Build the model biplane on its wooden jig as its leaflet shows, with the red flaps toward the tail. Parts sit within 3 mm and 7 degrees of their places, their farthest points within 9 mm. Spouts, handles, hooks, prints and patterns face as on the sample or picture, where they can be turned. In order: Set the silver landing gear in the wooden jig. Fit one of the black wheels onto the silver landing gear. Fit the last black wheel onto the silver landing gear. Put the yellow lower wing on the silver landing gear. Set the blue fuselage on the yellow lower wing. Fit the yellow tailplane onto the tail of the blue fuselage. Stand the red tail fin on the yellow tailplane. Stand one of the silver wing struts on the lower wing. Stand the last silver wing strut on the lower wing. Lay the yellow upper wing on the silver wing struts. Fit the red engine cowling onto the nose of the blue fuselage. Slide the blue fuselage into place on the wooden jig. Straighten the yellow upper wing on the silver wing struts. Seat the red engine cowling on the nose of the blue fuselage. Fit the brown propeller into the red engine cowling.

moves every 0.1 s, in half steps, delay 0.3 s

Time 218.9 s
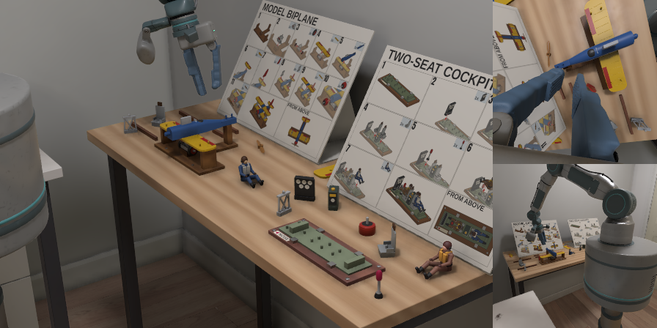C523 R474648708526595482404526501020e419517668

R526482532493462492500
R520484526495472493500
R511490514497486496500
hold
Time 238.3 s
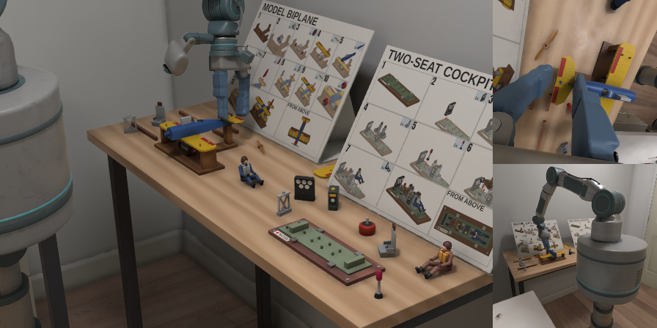C523 R484661700497596472418482446038e442528674

R492468507
R487466511500496500500
R478478516502486496500
R468496519504474493480
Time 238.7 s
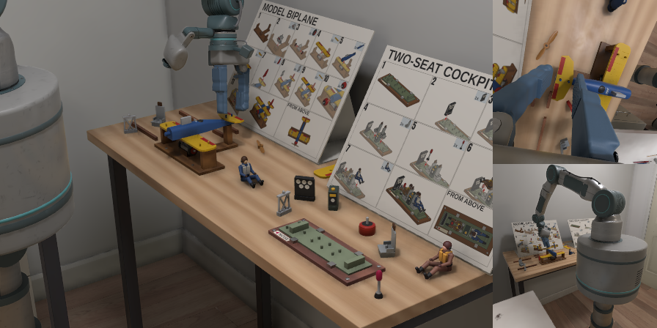C523 R483657701497596473418482446038e441525673

R459506522505464491500
R458510524506456489500
R458512525506448488500
R458512525506446485500
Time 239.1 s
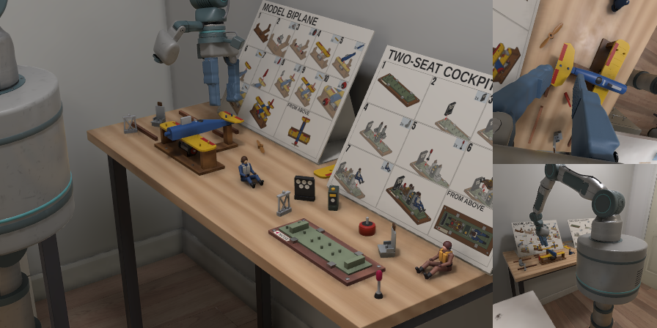C523 R479654704503597474423485438038e436520675

R460514524506448485500
R462514525506454488500
R464518522505464491500
R468522517503474495500
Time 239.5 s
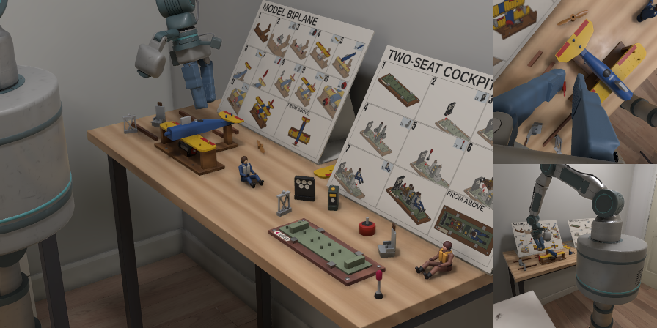C523 R471657709520596482449494414018e428516679

R480528508502484496500
R495528502
R499518497
hold
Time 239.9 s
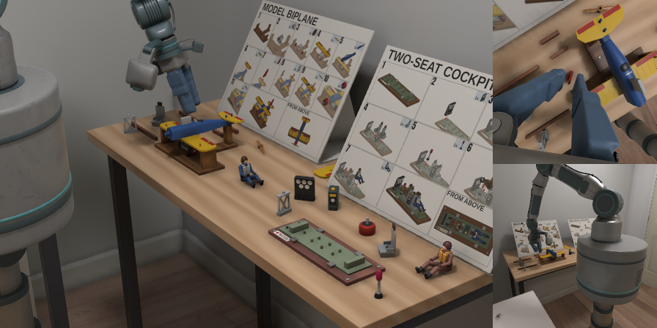C523 R463662715531595492476500403018e421516683

hold
hold
hold
R501498498
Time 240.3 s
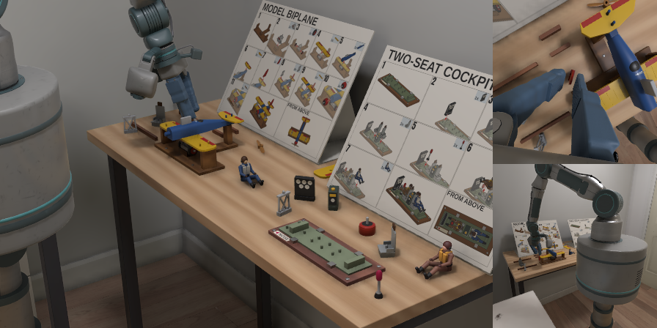C523 R463666715532594493477501403018e422519685

R502498496
hold
hold
hold
R501506498
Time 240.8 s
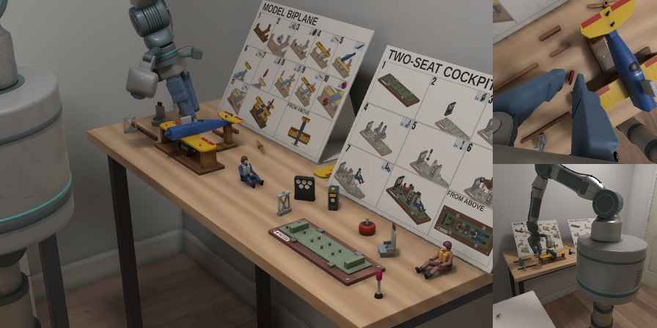C523 R463666715532594493477501403018e422519685

R501514498
R501520498
R501520498
R502522496498502499500
R504524497
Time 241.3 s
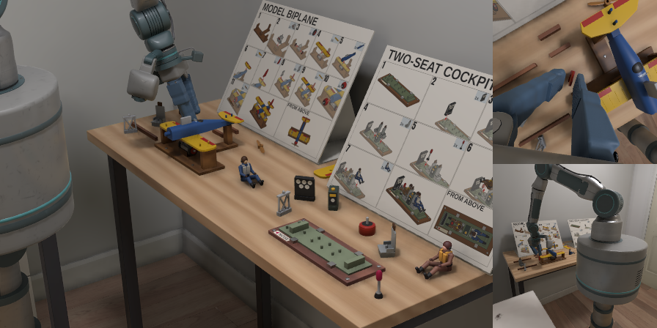C523 R463668715532594493477501403018e422521685

R504522497500500500500
R502518496
R500512496
R502508496
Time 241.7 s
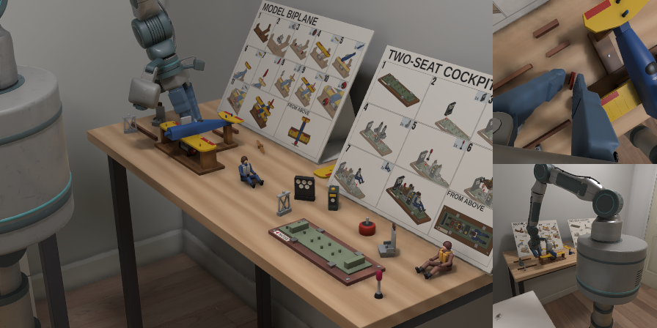C523 R464673715532594492477500403018e423526687

R503502499
R500498500
hold
hold
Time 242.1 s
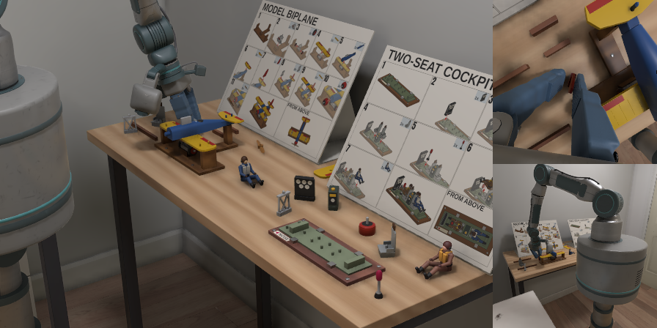C523 R465676715532594492477500403018e425528688

R499498497500500500482
hold
hold
hold
hold
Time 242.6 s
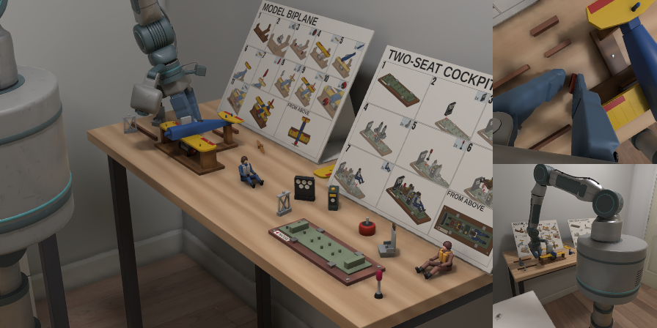C523 R465676715532594492477500403018e425528688

hold
hold
hold
R500494500
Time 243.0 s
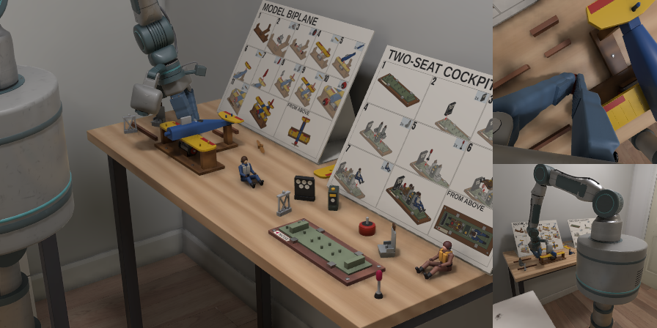C523 R465676715532594492477500403002e425529688

R500488500
R499480497
R500474496
R500466496500502500500
R500460496500506500500
R503458495500518500500
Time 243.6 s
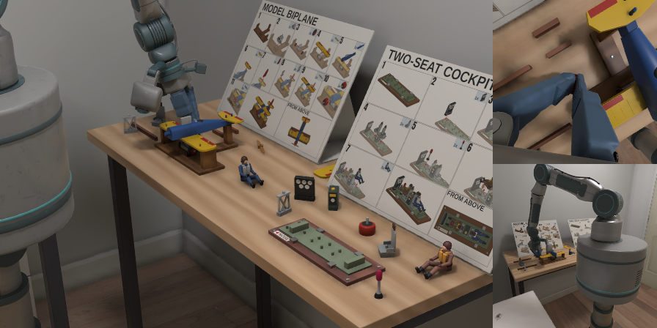C523 R465674716532594492477500403002e424527687

R506460492500532500500
R509460491500544500500
R510460489500552500500
R512460490500558500500
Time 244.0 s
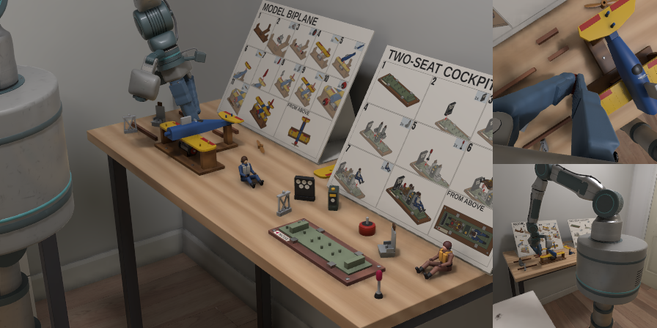C523 R465667715532594491471500404002e423521685

R513462489499562502500
R511464488500562500500
R511466488500562500500
R513468489500562500500
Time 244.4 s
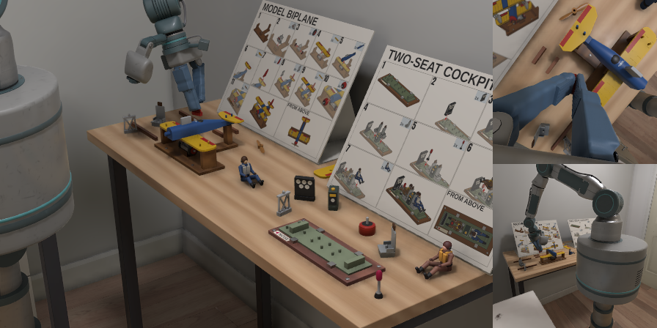C523 R467660714527595481443500418002e423518683

R514470489500562500500
R515474488500564500500
R515474488500562500500
R518476487500562500500
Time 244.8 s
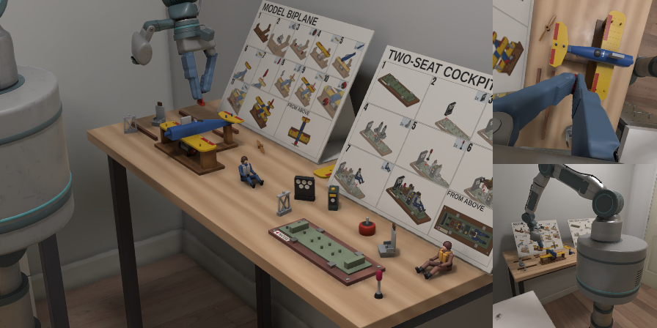C523 R470652711513595471409500458002e427517681

R520478488500562500500
R523480487500562500500
R524482488500562500500
R525490486500562500500
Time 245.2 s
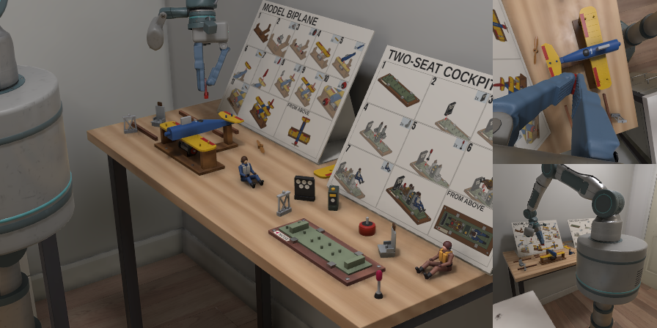C523 R473646709498595468400499503002e432519677

R528500485500562500500
R528514485500558500500
R526522489501554498500
R519528490501544498500
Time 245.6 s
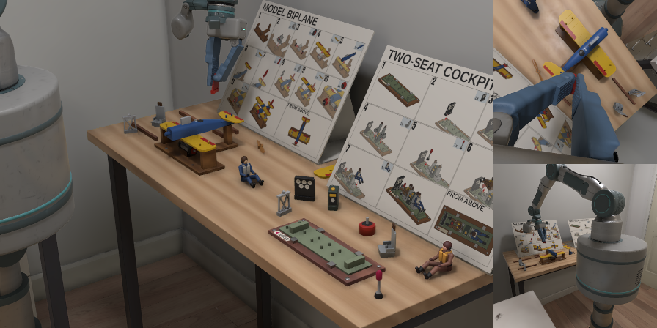C523 R478643707484595472412499548002e439521673

R513528493501534498500
R505530496500518500500
R501530498501508498500
R500518500501502498500
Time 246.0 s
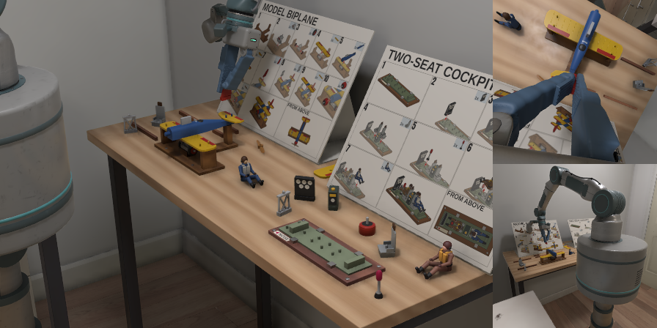C523 R484648705474595481438499578002e446526669

hold
R498496499
hold
hold
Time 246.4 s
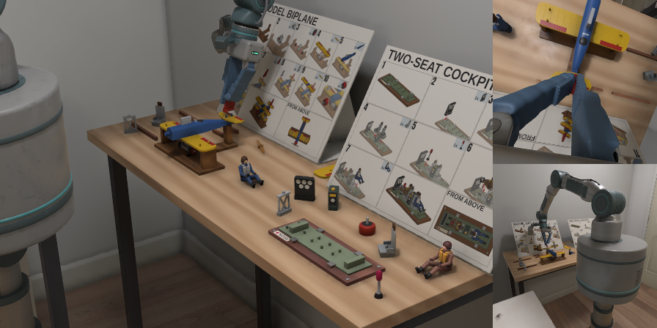C523 R485654704473595483445499584002e449531669

hold
R496498500
hold
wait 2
R498500499
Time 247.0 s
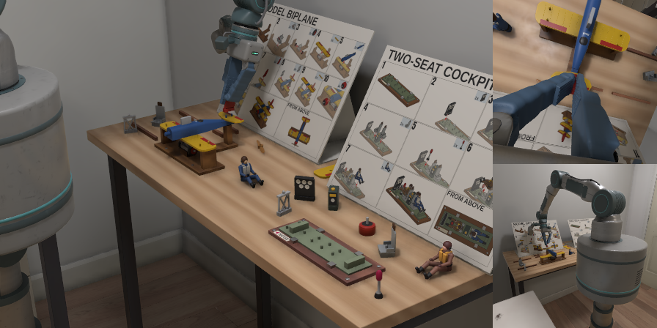C523 R485654704473595483445499584002e449531669

R498504499
R498504499
R498504499501500498500
R496504498
R496504498
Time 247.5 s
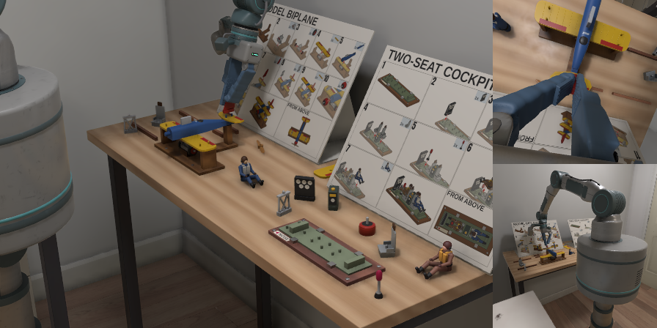C523 R485655705473595483445499584002e449531669

R498506499
R498508499
R496508498
R496510498
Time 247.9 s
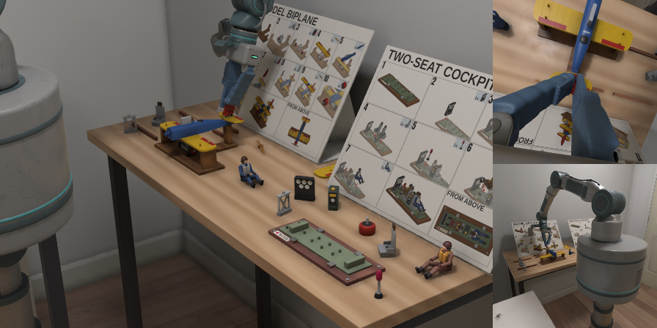C523 R485656704473595484445499584002e449532669

R496512498
R495514497
R495512497
hold
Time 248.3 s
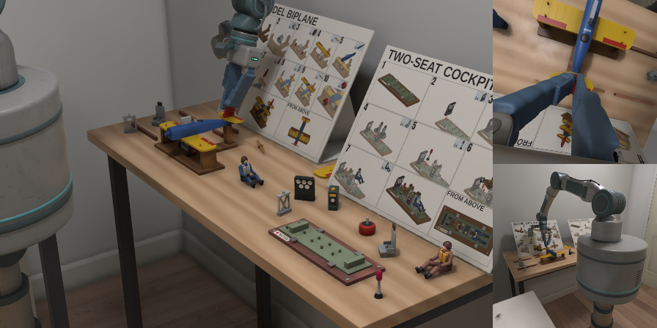C523 R485658704473595483445499584002e449533669

hold
R496504498
R498498499500500500510
R498496499500500500509
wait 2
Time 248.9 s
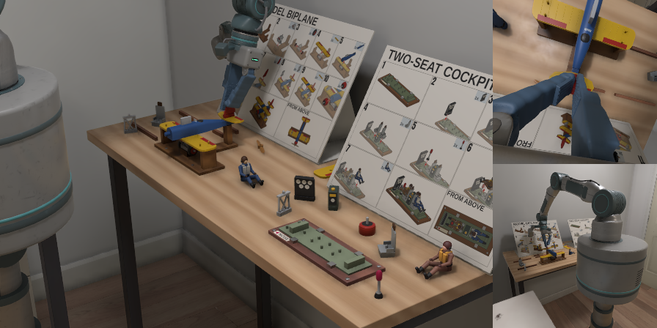C523 R485658704473595483445499584002e449534669

hold
hold
hold
hold
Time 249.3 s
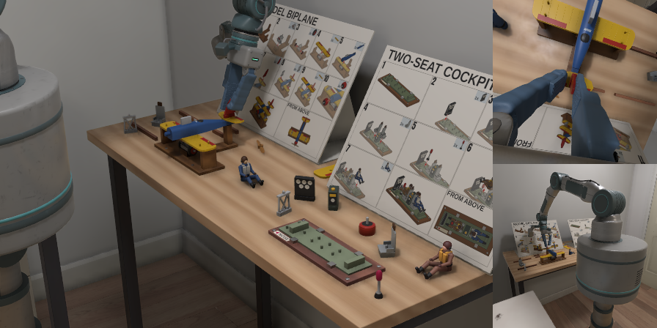C523 R485658705473595483445499584015e449533669

R497494501
R496492503
R498482504
R499472502
R503460495498496499500
R507452481497494501500
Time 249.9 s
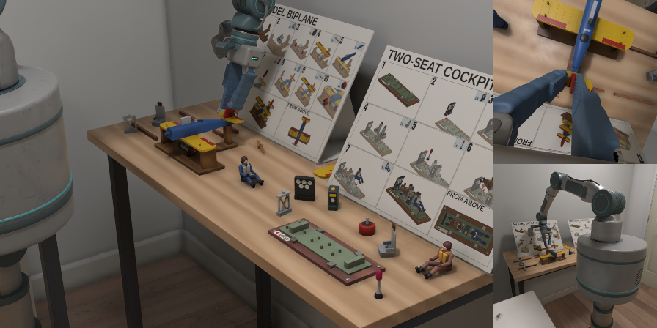C523 R485657705473595483445499584015e449533669

R511452454493484501500
R514458426488474501500
R516466405483460502500
R520472393478450502500
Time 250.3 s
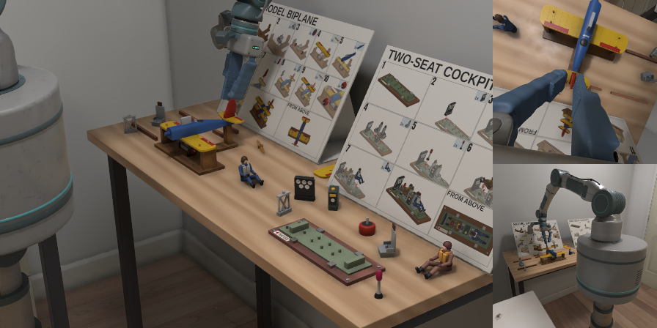C523 R486650704473595482443500582015e448528668

R520482388476444503500
R520488393474442502529
R519496397472442501500
R519500402472442501500
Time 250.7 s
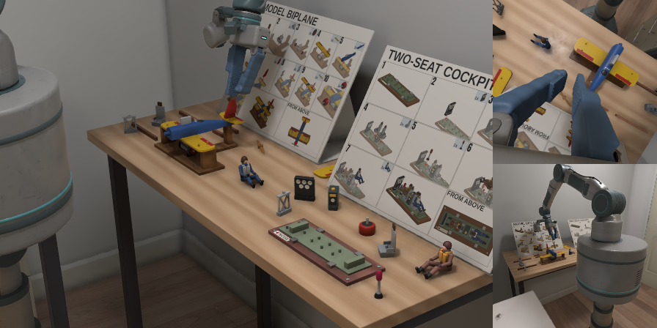C523 R490643685480592465423507564015e448521663

R518504404474440502500
R519506406474440502500
R521510407474440502500
R521516407474442502500
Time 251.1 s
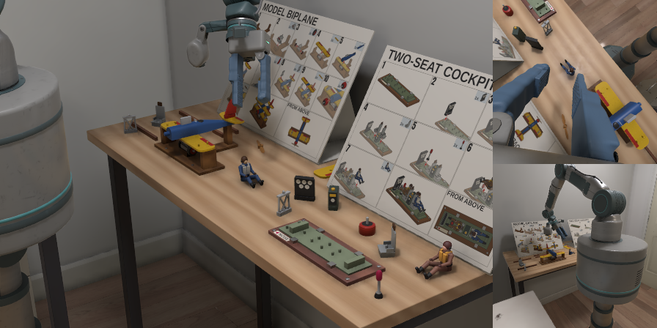C523 R495642663498583444404514525044e447517661

R522522406474442502500
R520528405475442501500
R520536405477444501500
R518542408478450502500
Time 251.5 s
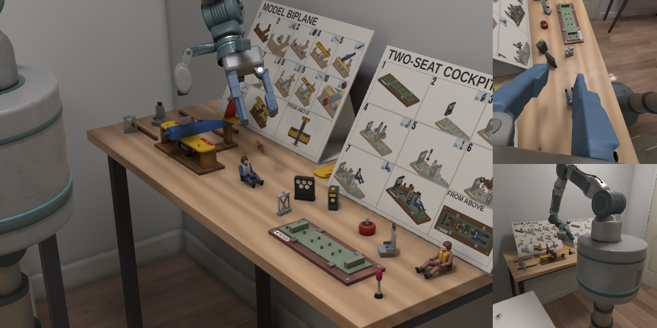C523 R500645643523572434403512480044e448516659

R517548419481460502500
R515548436487470500500
R511544456494482499500
R509534473498492499500
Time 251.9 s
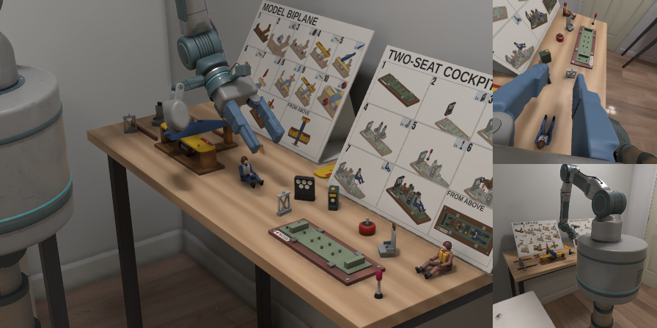C523 R505652623548561437419504442044e455521653

R505520487
hold
hold
hold
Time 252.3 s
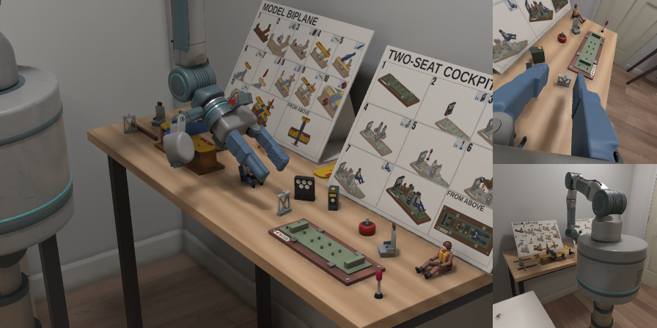C523 R509661613557557441428500430044e462531647

R499500497
R500506496
R505518491
R509528487
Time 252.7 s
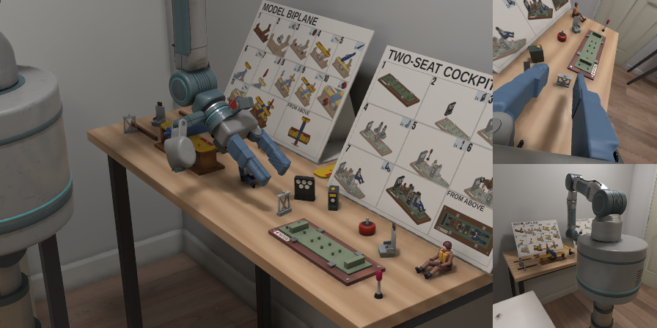C523 R509662612557557441428500430044e463532646

R512532486
R510530485
R509526487
R506524488
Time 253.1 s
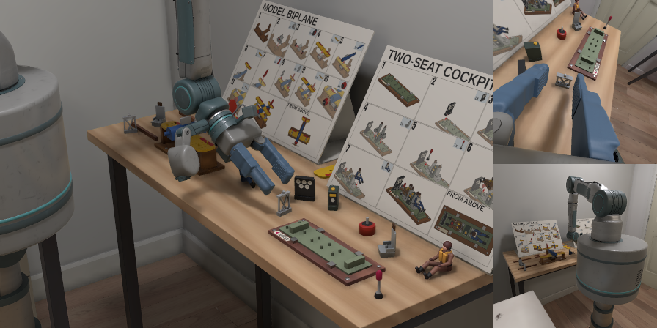C523 R511667610557557441428500430044e465536645

R506520492
R504516493
R502510496
R502506496
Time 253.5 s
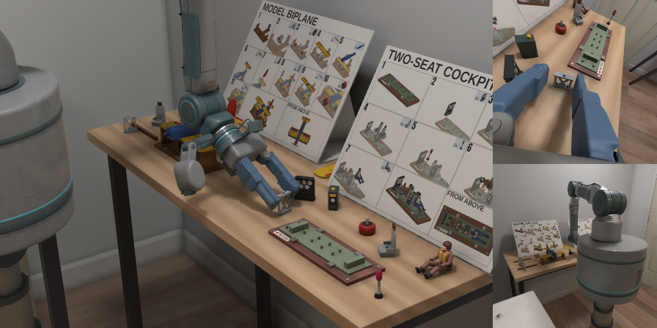C523 R513673607557557441428500431044e468542643

hold
R499498502
R499496502500500500483
hold
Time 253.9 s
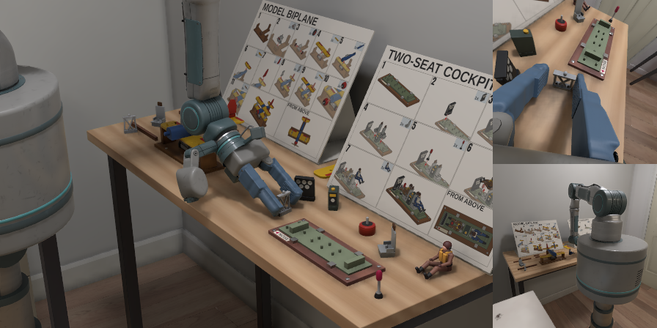C523 R514676607557557441428500430044e469545642

hold
hold
hold
hold
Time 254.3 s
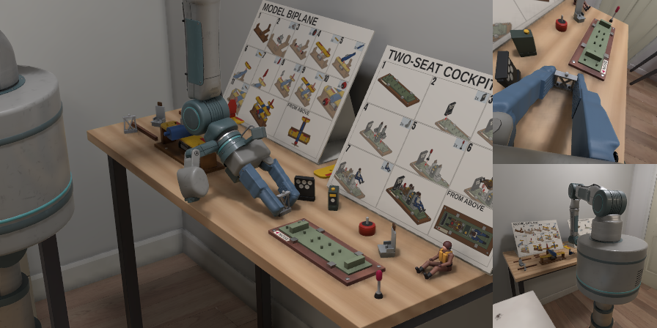C523 R515676607557557441428500430031e469545642

R497494501500500500495
R497488501
R497480501
R496472498
R498460499
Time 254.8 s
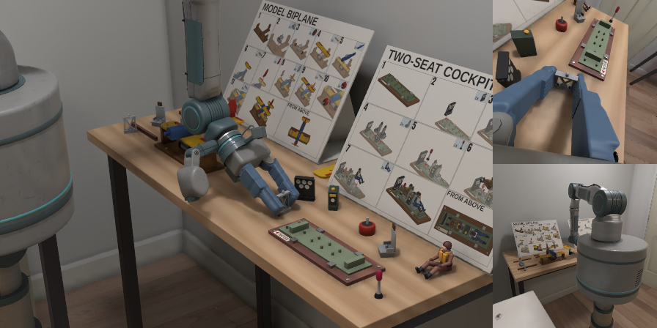C523 R515675607557557441428500430031e469545642

R496448503
R486434518498502499500
R472428537
R453436564500506500500
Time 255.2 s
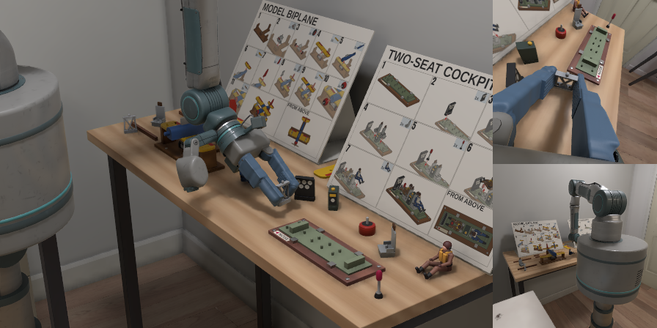C523 R515669607557557441428500430031e468540641

R440452581500508500500
R431466593497510501500
R428474596499512502500
R427476597500512500500
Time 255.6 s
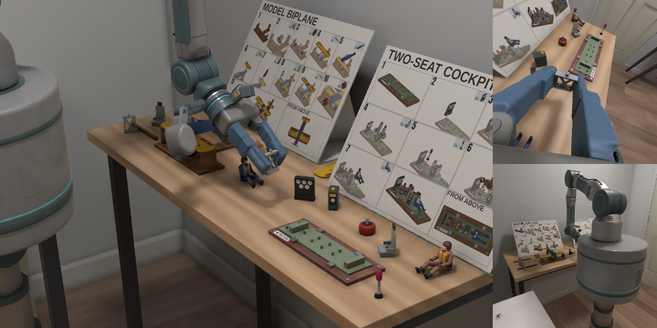C523 R509657614556557440427500432031e461527648

R427478597500512500500
R427482597499512502500
R429486598499512502500
R430492596499510502500
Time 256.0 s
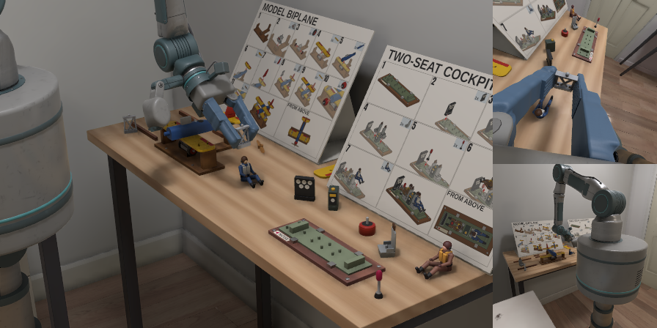C523 R493650637551557435421500438031e447522665

R432500591500508500500
R444520573502506501500
R463540549
R482548522
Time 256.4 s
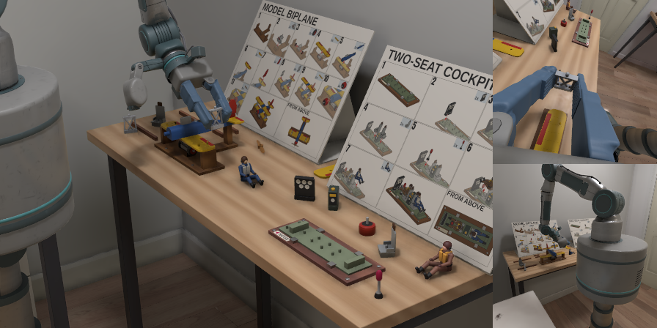C523 R478648658545557431417498444031e433521678

R495544506
R498524499
R499508497
hold
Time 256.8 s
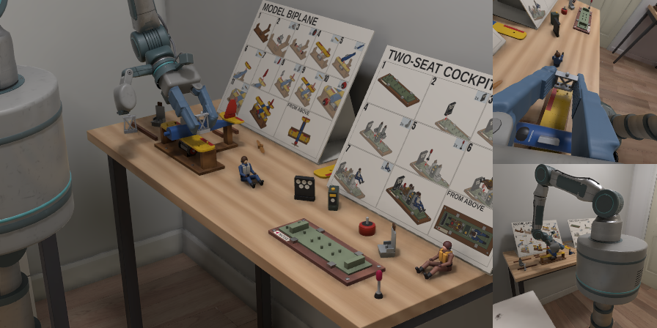C523 R471656667543557430416498446031e427529687

hold
R500498500
hold
R499500497500502500500
R497504496500506500500
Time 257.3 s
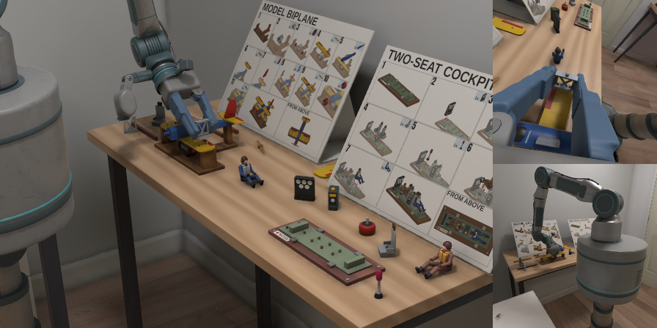C523 R471658667543558431416498446031e427531688

R497506496501506498500
R497506496
R499504497
R499504497
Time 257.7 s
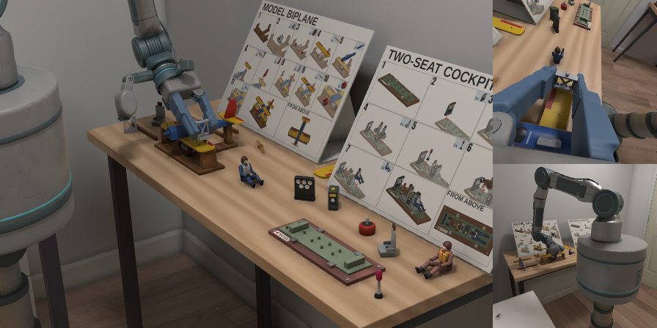C523 R471659667542558430415498448031e427532688

R499506497
R499508497
R499508497
R499510497
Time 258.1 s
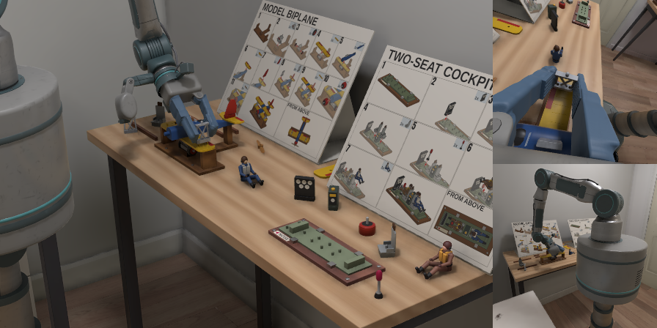C523 R471660667542557430414499449031e428534688

R500512496
R500514496
R500512496
hold
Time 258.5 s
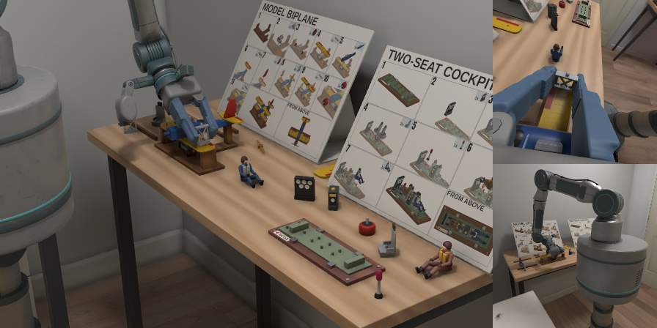C523 R471662667542557429414500449031e428535689

hold
R501504498
R500500500
R500498500499498502500
R502498501500496500512
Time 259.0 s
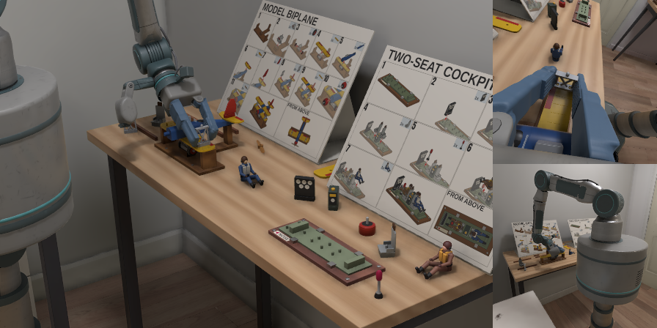C523 R471662667542557429414500449031e428536689

hold
R499498497502498501500
R499498497
hold
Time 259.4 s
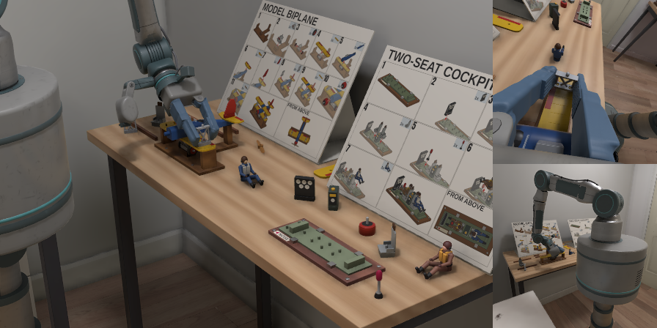C523 R471662667543557430415499447031e428536689

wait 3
R501500498
hold
R499498497
hold
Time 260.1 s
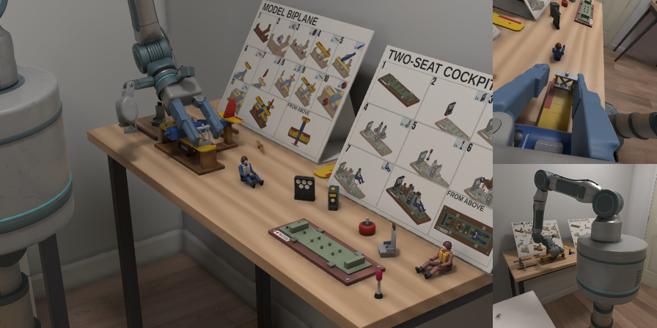C523 R471662667543558430415499447043e428535689

hold
R496496498
R495492497
R492484503
R492474507
R493462510
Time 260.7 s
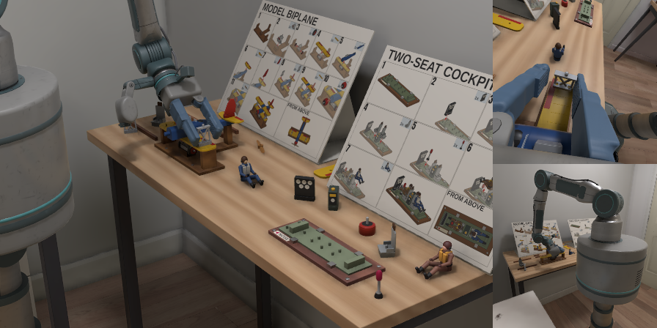C523 R471662667543558430415499447043e428535689

R491452509
R483442520
R470440536502502501500
R451456560505506503500
